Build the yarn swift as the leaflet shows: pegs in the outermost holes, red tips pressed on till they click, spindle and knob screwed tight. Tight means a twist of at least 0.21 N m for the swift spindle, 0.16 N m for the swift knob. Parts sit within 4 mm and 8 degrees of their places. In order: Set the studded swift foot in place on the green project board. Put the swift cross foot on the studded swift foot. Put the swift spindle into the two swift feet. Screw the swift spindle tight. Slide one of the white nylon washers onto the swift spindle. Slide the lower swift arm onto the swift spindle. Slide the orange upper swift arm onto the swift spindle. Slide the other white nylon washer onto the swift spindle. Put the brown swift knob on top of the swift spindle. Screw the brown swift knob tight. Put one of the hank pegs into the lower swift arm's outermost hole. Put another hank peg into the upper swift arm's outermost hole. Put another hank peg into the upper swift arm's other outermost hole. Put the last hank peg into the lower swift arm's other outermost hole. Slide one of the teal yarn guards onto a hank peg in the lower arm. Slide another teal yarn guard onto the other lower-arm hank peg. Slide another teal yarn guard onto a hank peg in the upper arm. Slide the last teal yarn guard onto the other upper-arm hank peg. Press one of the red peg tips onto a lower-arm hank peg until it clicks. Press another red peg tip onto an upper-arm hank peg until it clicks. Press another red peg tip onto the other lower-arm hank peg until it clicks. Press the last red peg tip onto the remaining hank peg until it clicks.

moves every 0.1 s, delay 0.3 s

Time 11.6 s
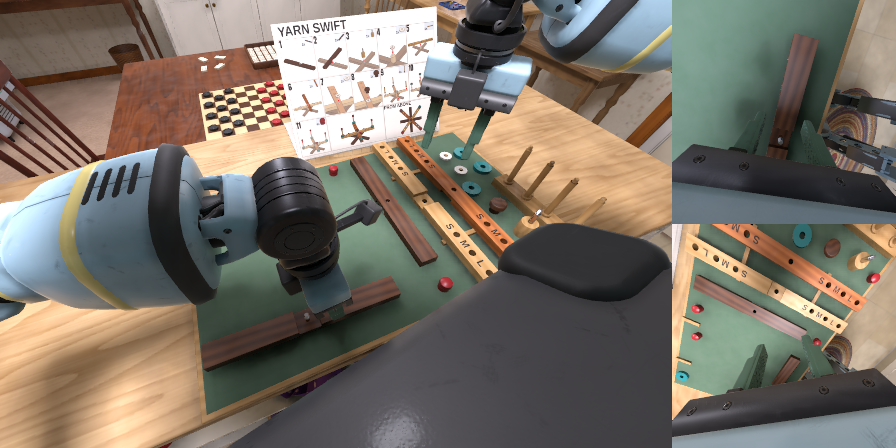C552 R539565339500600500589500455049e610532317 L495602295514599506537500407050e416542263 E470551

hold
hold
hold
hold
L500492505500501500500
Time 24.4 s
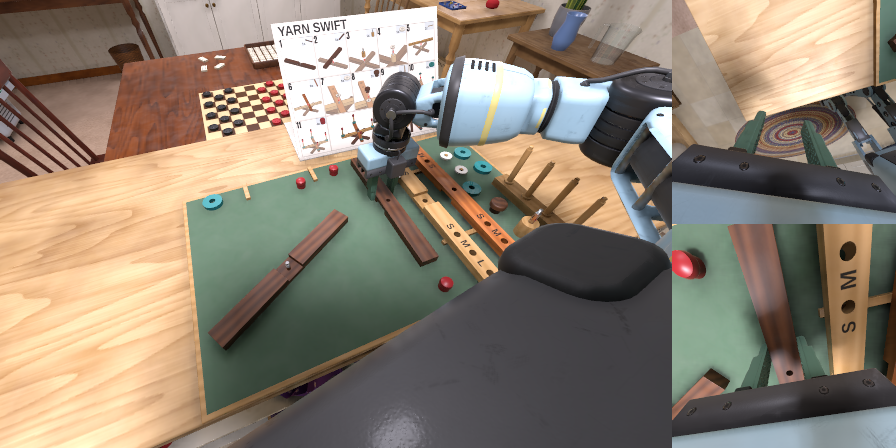C552 R522613361499600500592501539035e592546328 L385562248500600500599500485050e369530176 E470551

hold
R500491500
R498482499500499500500
R491476493500496500500
R481476486500492499500
R470480479500489499500
R461486473499488500500e475493509
R458491470499487500500e468494510
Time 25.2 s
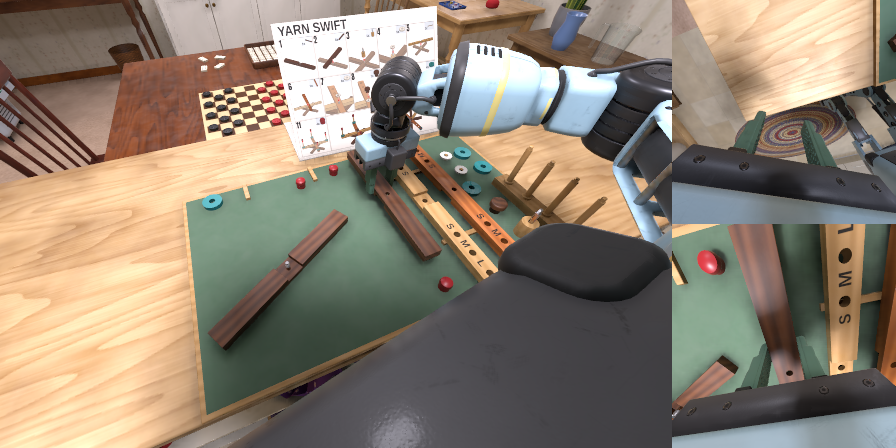C552 R518604358500600501590500544035e590543329 L385562248500600500599500485050e369530176 E470551

R457494469500487500500e465496509
R457496469500487500500
R457496469500487500500
R458500470500487500500
R459503471500487500500
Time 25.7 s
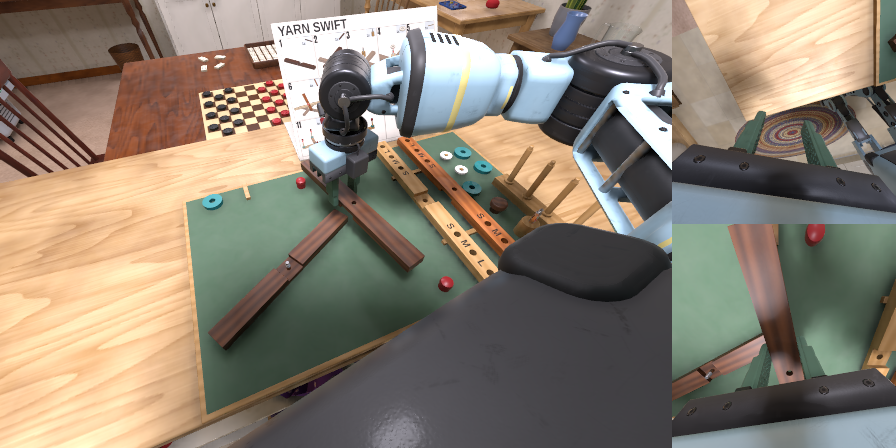C552 R495599342500600500576500565035e573541334 L385562248500600500599500485050e369530177 E470551

R468510478500489500500
R480515486500492500500
R491511493499496500500
hold
hold
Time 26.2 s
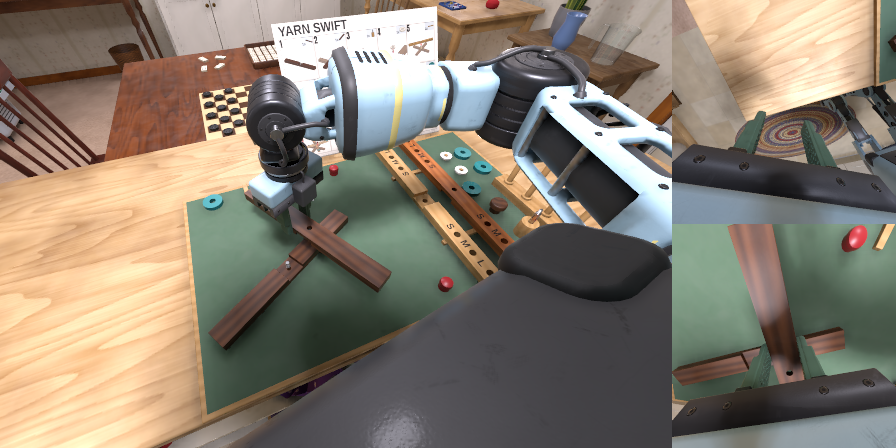C552 R477603329500600500561499579035e555544335 L385562248500600500599500485050e369530177 E470551

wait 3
R500500500
hold
hold
R494501492
R488503483e487498499
R484504477501500501500
R484503477
